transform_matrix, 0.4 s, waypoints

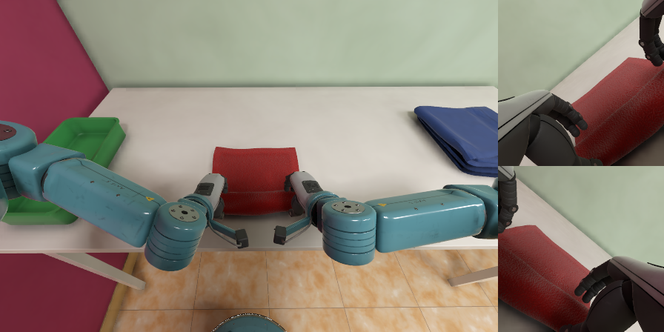R 425 -105 861, 22 9 -97, 97 0 22, 45, tips 15 17 125, 21 77 125, 4 77 125. L 420 67 861, 22 -8 -97, -97 0 -22, 45, tips 15 -17 124, 21 -77 126, 4 -77 125. Base. Head 0 50. Camera 172 0 1292, 64 0 -77, 0 -100 0
right matrix: -0.020 0.974 0.224 0.425 0.996 0.000 0.087 -0.105 0.085 0.225 -0.971 0.861; gripper: 0.045; thumb: 0.015 0.017 0.125; index: 0.021 0.077 0.125; middle: 0.004 0.077 0.125
left matrix: -0.018 -0.974 0.224 0.420 -0.996 -0.001 -0.084 0.067 0.082 -0.224 -0.971 0.861; gripper: 0.045; thumb: 0.015 -0.017 0.124; index: 0.021 -0.077 0.126; middle: 0.004 -0.077 0.125
base: 0.000 0.000 0.000
head: -0.002 0.872

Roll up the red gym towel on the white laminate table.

right matrix: -0.039 0.897 0.440 0.422 0.996 0.001 0.086 -0.105 0.077 0.441 -0.894 0.830; gripper: 0.049; thumb: 0.015 0.014 0.125; index: 0.021 0.079 0.125; middle: 0.004 0.080 0.125
left matrix: -0.037 -0.897 0.440 0.417 -0.996 -0.001 -0.085 0.067 0.077 -0.442 -0.894 0.830; gripper: 0.049; thumb: 0.015 -0.014 0.124; index: 0.021 -0.079 0.126; middle: 0.004 -0.079 0.125
